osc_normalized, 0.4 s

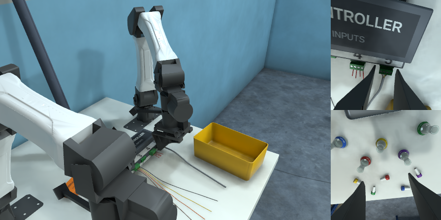R 398 -294 118, 3 -2 -100, -5 100 -3, 75. L 233 157 30, 9 1 -100, 0 100 1, 35. Camera 662 -496 606, -47 73 -50, 84 54 0

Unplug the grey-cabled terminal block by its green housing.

[0.000, 0.000, 0.000, 0.000, 0.000, 0.000, -1.00, 0.001, -0.002, -0.015, -0.005, -0.004, 0.000, 0.30]
